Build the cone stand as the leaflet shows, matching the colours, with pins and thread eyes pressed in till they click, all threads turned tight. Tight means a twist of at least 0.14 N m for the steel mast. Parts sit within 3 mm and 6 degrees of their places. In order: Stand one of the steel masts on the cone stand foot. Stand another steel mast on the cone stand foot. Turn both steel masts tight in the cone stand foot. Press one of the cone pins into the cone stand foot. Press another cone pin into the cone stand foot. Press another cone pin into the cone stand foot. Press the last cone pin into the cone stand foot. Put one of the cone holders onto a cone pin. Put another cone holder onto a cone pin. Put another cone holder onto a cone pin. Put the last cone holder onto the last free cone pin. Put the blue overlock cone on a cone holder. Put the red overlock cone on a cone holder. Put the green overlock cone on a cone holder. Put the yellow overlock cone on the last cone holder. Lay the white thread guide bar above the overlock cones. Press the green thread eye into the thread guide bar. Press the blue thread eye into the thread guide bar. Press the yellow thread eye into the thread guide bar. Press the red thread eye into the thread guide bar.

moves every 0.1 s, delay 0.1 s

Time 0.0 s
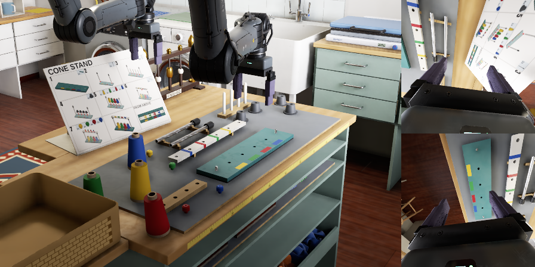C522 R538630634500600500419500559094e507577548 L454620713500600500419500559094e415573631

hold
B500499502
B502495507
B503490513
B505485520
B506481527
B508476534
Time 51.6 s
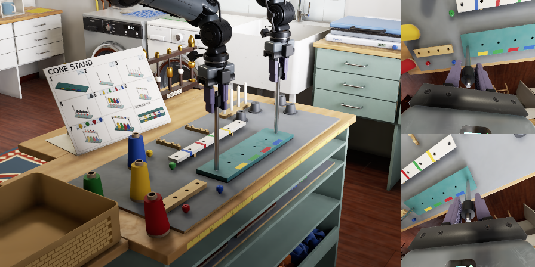C522 R564632693500600500556500583033e592534756 L511632620500600500560500580034e458538574

R500499500500443501500e494492501 L500500500500447500500
R500500500499442500500 L500500500500447500500
R500500500500442500500 L500500500500447500500
R500500500500442501500e492492500 L500501500500448500500e499498504
R500500500500443500500 L500500500500448500500
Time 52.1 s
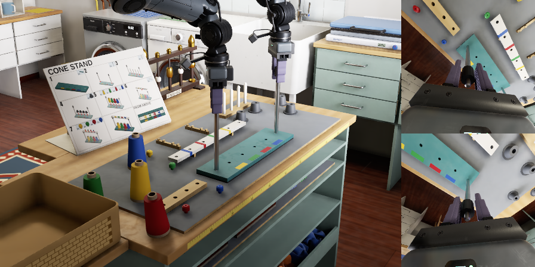C522 R564632693500600500451500587033e588530756 L511632620500600500465500594034e459540573

R499500501500442500500 L500499501500447500500e500501501
R500500500500442500500 L501500499500447499500
R501500500500443500500e502500500 L500500500500447499500e499497503
R500500499499443500500 L500500500499447500500
R500500500500442500500 L500500501500447500500e501501501
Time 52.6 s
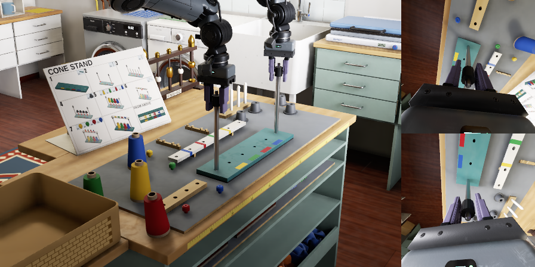C522 R564632693500600500400500496033e586528756 L511632620500600500402500520034e458540573

R500500501500446500487 L500501500500451500486
R500500500500467500500 L499500499500470500500
R500500501500488500500 L500500500500489500500
R500500499
L500500500
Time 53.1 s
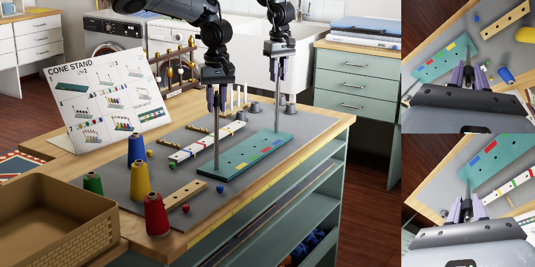C522 R564632693500600500410500456024e583526756 L511632620500600500402500482024e459541572

hold
R501500500500500500494 L500500500500501500494
hold
hold
R500500500500525500500 L500500500500522500500
R500500500500549500500 L500500500500545500500e497494504
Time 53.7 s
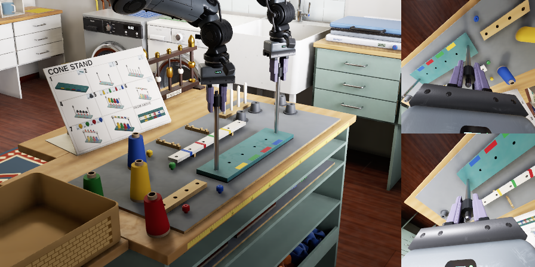C522 R564632693500600500408500461024e584527756 L511632620500600500401500488024e459541572

R500500500500557500500 L500500500500552500500
R500500500500557500500 L500500500500552500500
R500500500500558500500 L500500500500553500500e497493506
R500500500500558500500 L500500500500553500500
R500500500500558500500e507506500 L500500500500553500500
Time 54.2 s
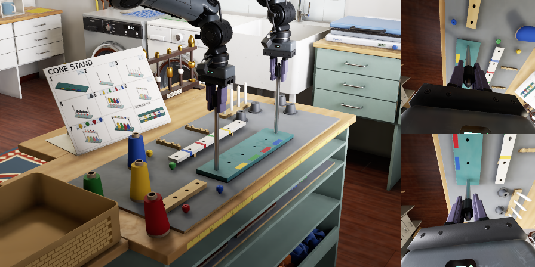C522 R564632693500600500430500571024e590532756 L511632620500600500443500582024e457537575

R499500500500558500500 L499500500500553501500
R499500500500558500500 L499500500500553501500e497493508
R499500501500557500500 L499500500500553501500
R499500501500558500500e506505500 L499500500500553500500
R499500501500558500500 L499500501500552500500
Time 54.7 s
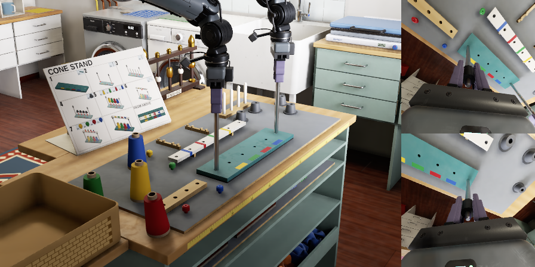C522 R564632693500600500532500595024e593535756 L511632620500600500539500592024e456534579

R499500501500558500500 L500500501500553500500e497492509
R499500501499558500500 L500500501500553500500
R499500502499558500500e508503500 L500500501501553500500
R499500502500558500500 L500500501501553500500
R500500502500557500500 L500500501500553500500e498491510
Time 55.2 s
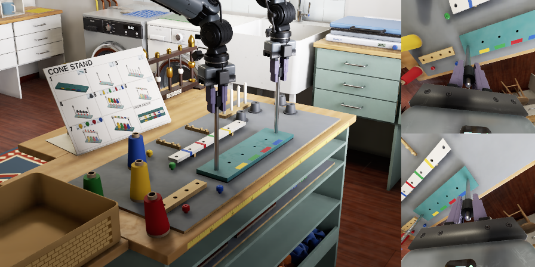C522 R564632693500600499597500525024e596538755 L511632620500600500597500526024e455530583

R500500502500557500500 L500500501500553500500e499496504
R500500502500558499500 L500500501500552500500e500502498
R500500502500558499500 L500500501500553500500
R501500502500558500500 L500500501501553500500
R501500502500558500500e506503499 L500500501501553500500e500501498
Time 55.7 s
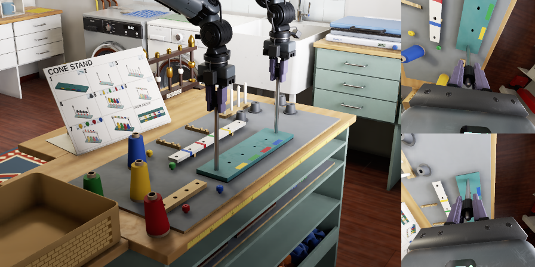C522 R564632693500600500558500419024e599542754 L511632620500600500566500425024e455528585

R501500502500558499500e499498501 L500500501500553500500
R501500501500558499500e496495503 L500500501500553500500
R501500501500558499500 L500500500500553500500
R501500501499554500500 L501500500500549500500
R501500501499533500500 L501500500501530500500
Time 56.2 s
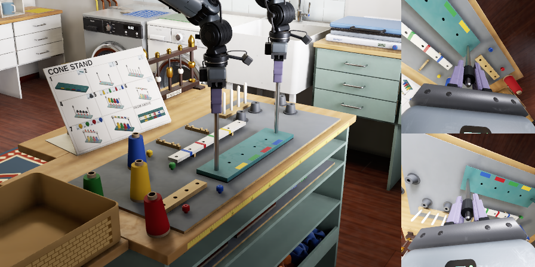C522 R564632693500600500464500407024e600542754 L510632620500600500482500402024e454525588

R501500500500511500510 L500500500500511500510
R501500500500502500509
hold
hold
L501500501
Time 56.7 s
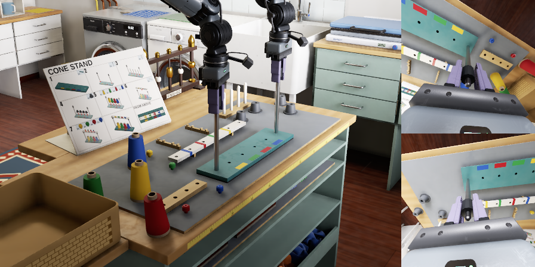C522 R564632693500600500446500416025e600543754 L510632620500600500465500406034e454525588

hold
hold
hold
R500500500500475500500e496495502 L500500500500477500500
R500500500500451500500 L500500500500455500500
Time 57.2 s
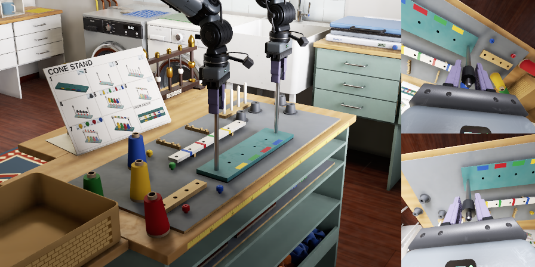C522 R564632693500600500460500408033e600542754 L511632620500600500478500402034e454526587

R500500500500443500500 L500500500500448500500
R500500500500442500500 L500500500500447500500
R500500500500442500500e494493503 L500500500500447500500
R500500500500442500500 L499500500500447500500
R500500500500442500500 L499500500500447500500
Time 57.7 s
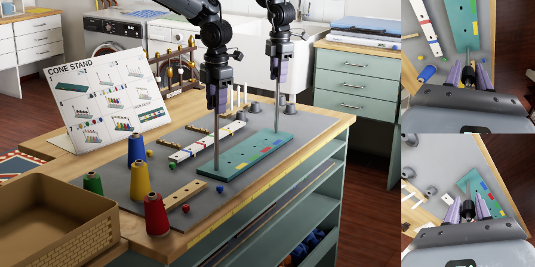C522 R564632693500600500571500430033e597539755 L510632620500600500577500437034e455531581

R500500500500442500500 L500500500500447500500
R500500500500442500500e493493502 L500500500500447500500e502506496
R500500500500443500500 L500500500500448500500
R499500500500443501500 L500500500500448500500
R500500500500442500500e493492502 L501501499500447500500
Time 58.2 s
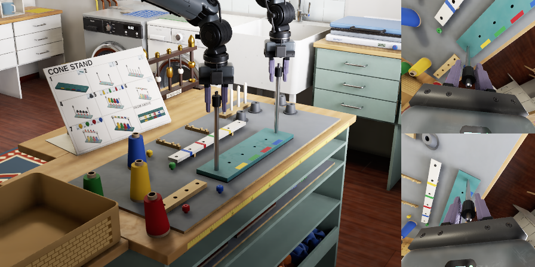C522 R564633693500600500595500531033e594536756 L511632620500600500595500531034e456535577

R501500500500442500500 L500500500500447500500
R499500500500442500500 L499500500500447500500
R500500500500442500500 L500500500499447500500e502505498
R501500500500443500500 L500500500500447500500
R500499500500443501500e493491501 L500500501500448500500
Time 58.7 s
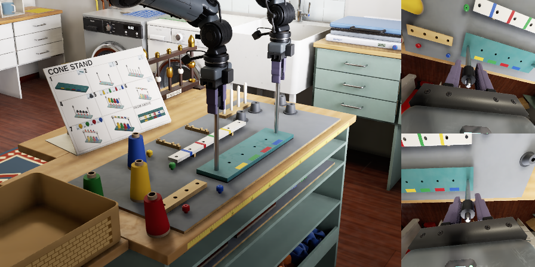C522 R564632693500600500515500599033e590532756 L510632620500600500524500597034e458538574

R500500499499442500500 L501500500500447500500
R500500501500442500500 L500500501500447500500
R500500500500442500500 L500500500500447500500e501504497
R500500499500442500500 L500500499500447500500e498496504
R500500501500442500500e501499501 L500500500500448500500e498496504
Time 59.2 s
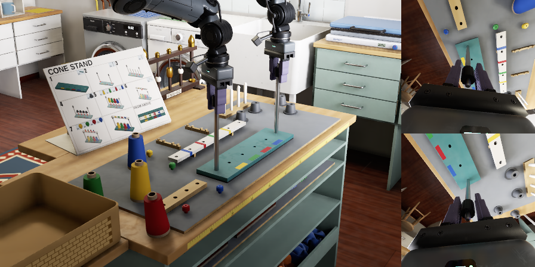C522 R564633693500600500425500566033e585528756 L511632620500600500438500578034e459540573

R500500500499443500500 L500500501500448499500
R501500500500443500500 L501500500500447499500
R499500500500443501500 L500500499500447500500e498497504
R500500500500446500487 L500500500500451500486
R500499500500466500500 L500500501500470500500
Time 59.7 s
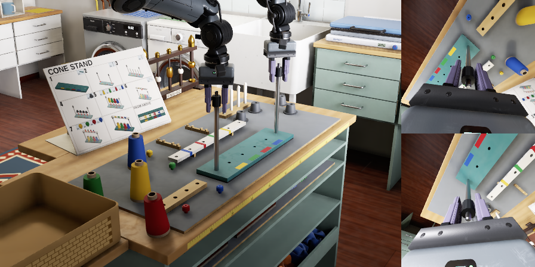C522 R564632693500600500406500466033e583526756 L511632620500600501400500492034e459540573

L500500499499489500500
L500500500500498500500
R500500501500500500500
hold
R500500501500500500494 L500500501500500500494
hold
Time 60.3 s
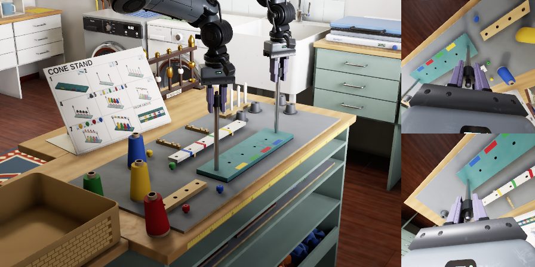C522 R564632693500600500410500456024e583526756 L511632620500600500402500483024e459541573

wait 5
R500501501500525500500 L500500501500523500500e497494504
R500501501500549500500 L500500501500545500500
R500501501500557500500 L500500501500552500500
R500501501500558500500e508507501 L500500501500553500500
R500501501500558500500 L500500501500553500500
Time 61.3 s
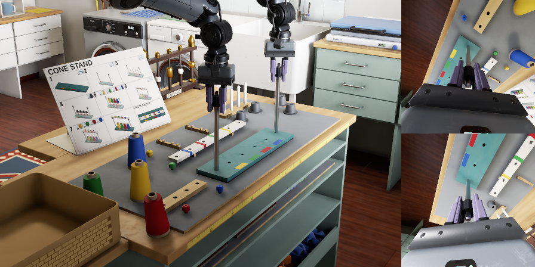C522 R564632693500600500403500523024e586529756 L511632620500600500410500545024e458538575

R500501501500558500500 L500500501500553500500e496492508
R500501501500559500500 L500500501500553500500
R500501501500559500500 L500500501500553500500
R500501501499559500500e508506500 L500500501500553500500e498492508
R500501501499558500500 L500500501500552500500
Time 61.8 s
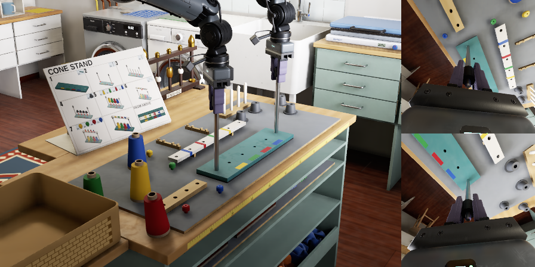C522 R564632693500600500477500597024e591533756 L511632620500600500490500600024e456534579

R500501501500558500500 L500500501500553500500
R500501501500558500500 L500500501501553501500e498492508
R500501501500558500500 L500500501501552500500
R500501501500559500500 L500500501500553500500
R500501501499559500500e507505498 L500500501500553500500
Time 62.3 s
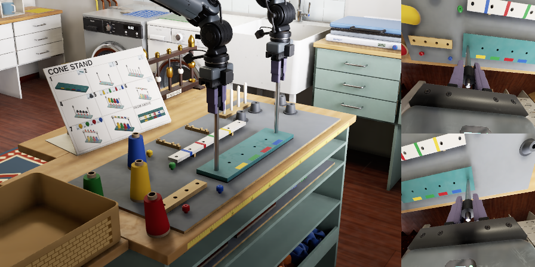C522 R564632693500600500576500565024e595537756 L511633620500600500579500562024e455530583

R500501501499558500500 L500500501500553500500
R500501501500558500500 L500500501500553500500e500500500
R500501501500559500500 L500500501500553500500
R500501501500558500500 L500500501501552500500
R500501501500558500500e504505499 L500500501501553500500e500502498
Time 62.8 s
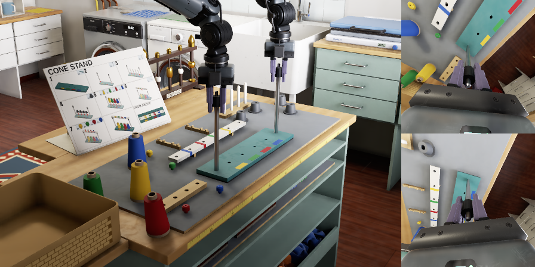C522 R564633693500600500592500461024e598540755 L511633620500600500594500466024e455528585

R500501501500558500500 L500500501500553500500
R500501501499559500500 L500500501500553500500e500500501
R500501501499559500500 L500500501500553500500e500503496
R500501501500558499500 L500500501501553500500
R500501501500558499500 L500500501501552500500
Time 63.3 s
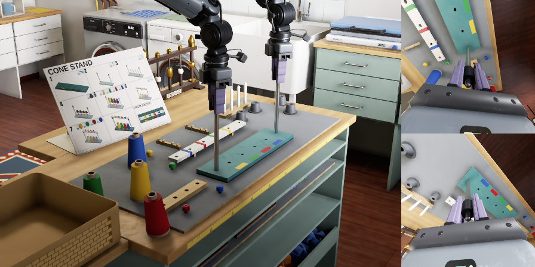C522 R564633693500600500507500400024e600543754 L511633620500600500521500402024e455529584

R500501501500554500500e504503499 L500500501500549500500
R500501501500534500500 L500500501500531500500
R500501501500512500510 L500500501500510500510
R500501501500502500509
L500500501500500500500
